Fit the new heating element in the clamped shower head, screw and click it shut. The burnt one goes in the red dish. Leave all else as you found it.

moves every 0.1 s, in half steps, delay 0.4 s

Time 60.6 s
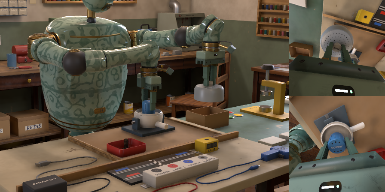C512 R505610705500600500548500412051e438561677 L561585694500600500422500437025e544544763

R498498500500440500500
R500498500500414500500
R500498500498398500500
R498498502498390500500
R498498502500390500500
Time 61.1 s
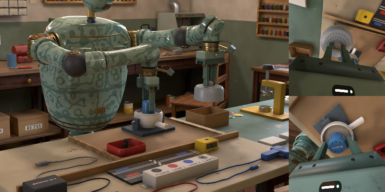C512 R504610705500600501537501407064e438563677 L561585694500600500422500437025e544545763

R500498500500390500500
R500498500500392500500
R498498500500390500500
R498498500500388500500
R498498502500390500500
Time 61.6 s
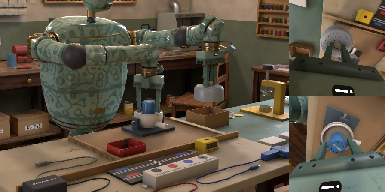C512 R504610705500600500598500479064e438556676 L561585694500600500422500437025e544544763

R500498502500390500500e498486500
R500498500498390500500
R500500500498392500500
R498498502500392500500
R498498500500390500500
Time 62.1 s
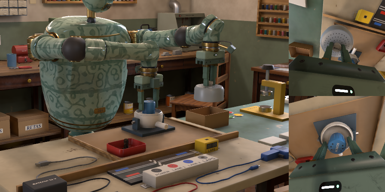C512 R504610705500600501567499574064e438549676 L561585694500600500422500437025e544544763

R498500500500390500500
R500498502500394500500
R500498502500418500500
R500498500500444500460
R498498500500468500460
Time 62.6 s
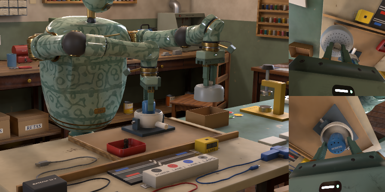C512 R504610705500600500470500595064e438545677 L561585694500600500422500437025e544545763

R498500502500486500460
R498500502500494500490
R498500502500498500490
R498500502500500500490
hold
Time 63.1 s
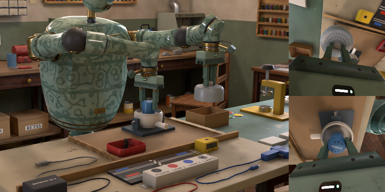C512 R505610705500600500422500563051e438542678 L561585694500600500422500437025e544545763

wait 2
R498500500500532500500
R498500500500564500500
R498500500500588500500
R498500502500600500500e499520496
R498500502500606500500
R498500502500606500500
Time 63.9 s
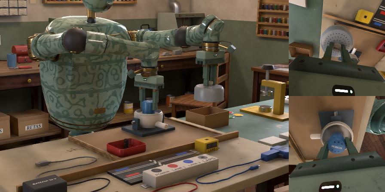C512 R505610705500600501427500569051e438542678 L561585694500600500422500437025e544545763

R498500502500610500500
R498500502502610500500
R498500502502606498500
R498500502500608498500
R498500502500610498500
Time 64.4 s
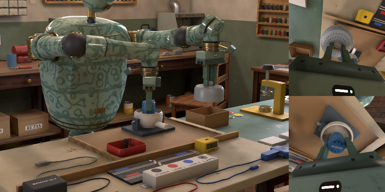C512 R505610705500600500511500599051e438546677 L561585694500600500422500437025e544545763

R498500502502608498500
R498500502500608498500
R498500502500608498500
R498500502500606498500e498532498
R498500502500610498500
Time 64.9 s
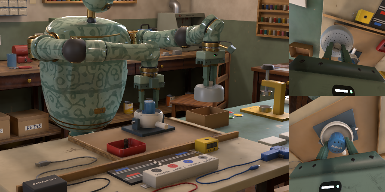C512 R505610705500600500591500542051e438551676 L561585694500600500422500437025e544545763

R498500502500608498500
R499500504500604498500
R498500502500582498500
R498500502500556498514
R498500502500532498500
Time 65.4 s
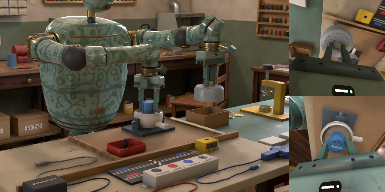C512 R505610705499600500583501445051e438558676 L561585694500600500422500437025e544545763

hold
R500498500500478498500
R500498500498444500500
R500498502498420500500
R500498502500406500500
